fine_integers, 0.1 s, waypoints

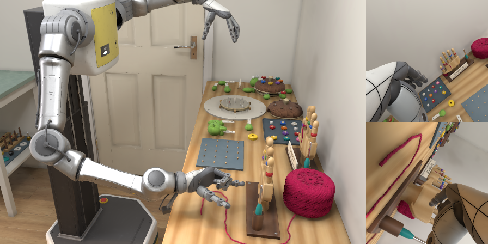R 682 -445 101, 96 -26 -15, 26 96 2, 74, tips 9 -11 133, 16 113 134, 6 46 81, -11 43 71. L 556 85 440, 0 0 -100, -100 0 0, 104, tips 9 10 133, 25 -112 135, 6 -113 135, -11 -113 131. Base. Camera 720 -1289 731, -20 88 -43, 98 22 0
68163,-44506,10069,2461,17036,-1751,7389,870,-1056,13273,1646,11262,13412,636,4643,8126,-1072,4340,7108,55604,8454,43966,-22226,22202,54,10370,876,995,13308,2488,-11240,13487,650,-11264,13529,-1132,-11320,13131,0,0,0

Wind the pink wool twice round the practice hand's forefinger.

68230,-44482,10035,2450,17009,-1753,7290,906,-1067,13263,1608,11174,13395,638,4688,7978,-1073,4340,7021,55607,8516,43960,-22226,22202,33,10370,876,995,13308,2488,-11240,13487,650,-11264,13529,-1132,-11320,13130,-28,20,1
